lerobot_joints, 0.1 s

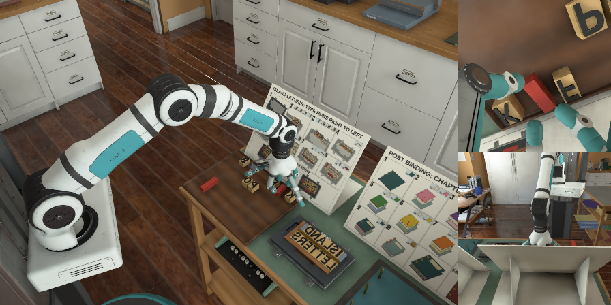R joints -11 59 73 0 48 -19, 700 127 54, 0 0 -100, 86 51 0, 44, tips 0 -30 147, 113 -37 129, 18 24 147, -18 24 147, -113 -37 129. Torso joints 727. Base. Camera 288 -684 1057, 21 70 -68, 94 -33 -5
{"j1.pos": -11.2, "j2.pos": 58.6, "j3.pos": 72.8, "j4.pos": -0.1, "j5.pos": 48.5, "j6.pos": -19.5, "grip.pos": 28, "thumb_x.pos": 0.0, "thumb_y.pos": -29.7, "thumb_z.pos": 146.5, "index_x.pos": 112.8, "index_y.pos": -36.6, "index_z.pos": 129.3, "middle_x.pos": 17.5, "middle_y.pos": 24.4, "middle_z.pos": 146.7, "ring_x.pos": -17.7, "ring_y.pos": 24.4, "ring_z.pos": 146.7, "little_x.pos": -113.0, "little_y.pos": -36.9, "little_z.pos": 129.0, "t1.pos": 727.2, "forward.pos": 0.0, "left.pos": 0.0, "turn_left.pos": 0.0}

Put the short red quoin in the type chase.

{"j1.pos": -11.0, "j2.pos": 60.2, "j3.pos": 72.1, "j4.pos": 0.1, "j5.pos": 47.7, "j6.pos": -19.7, "grip.pos": 28, "thumb_x.pos": 0.0, "thumb_y.pos": -29.2, "thumb_z.pos": 146.5, "index_x.pos": 112.4, "index_y.pos": -36.0, "index_z.pos": 129.8, "middle_x.pos": 17.6, "middle_y.pos": 24.4, "middle_z.pos": 146.7, "ring_x.pos": -17.6, "ring_y.pos": 24.2, "ring_z.pos": 146.7, "little_x.pos": -113.2, "little_y.pos": -37.1, "little_z.pos": 128.8, "t1.pos": 727.2, "forward.pos": 0.0, "left.pos": 0.1, "turn_left.pos": 0.0}
